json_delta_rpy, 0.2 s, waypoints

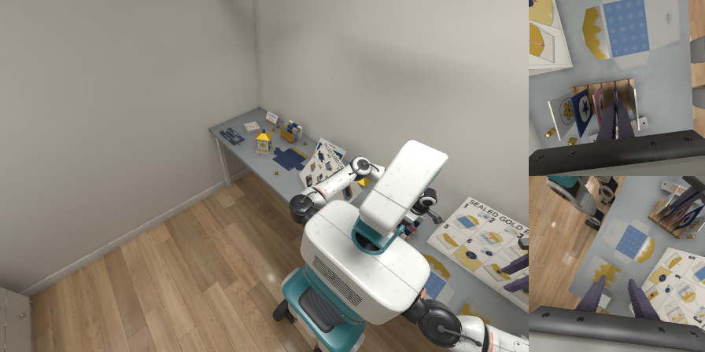R 405 -370 1117, 0 0 -100, 94 33 0, 52. L 503 -45 912, 0 0 -100, -100 8 0, 6. Base. Camera -361 -50 1909, 43 54 -72, 76 -65 -3

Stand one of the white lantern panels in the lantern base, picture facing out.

{"right": {"position": {"x": 0.0, "y": 0.0, "z": -0.1}}, "left": {"position": {"x": -0.1, "y": 0.2, "z": 0.6}, "rotation": {"roll": 0.0, "pitch": 0.4, "yaw": 0.9}, "grip": 0.00}, "base": {"forward": 0.0, "left": 0.1, "turn_left": 0.0}}
